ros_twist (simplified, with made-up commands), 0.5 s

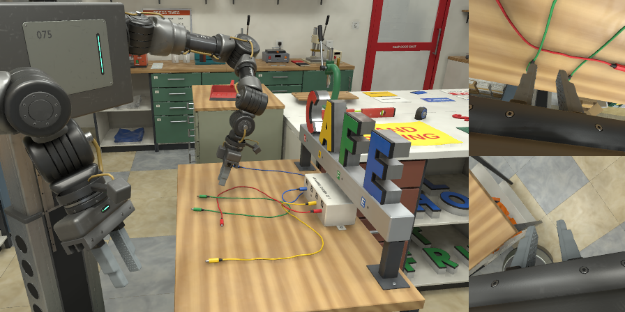R 558 -258 253, 39 10 -91, 26 -97 0, 28. L 297 379 82, -24 -20 -95, 64 -77 0, 29. Base. Camera 950 -560 637, -50 78 -38, 84 54 0

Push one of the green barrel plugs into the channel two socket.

right_twist: {linear: {x: 0.000, y: 0.000, z: 0.000}, angular: {x: 0.00, y: 0.00, z: 0.00}}
right_gripper: {position: 0.028}
left_twist: {linear: {x: -0.075, y: -0.021, z: -0.040}, angular: {x: 0.00, y: 0.00, z: -0.38}}
left_gripper: {position: 0.029}
cmd_vel: {linear: {x: 0.000, y: 0.000}, angular: {z: 0.000}}
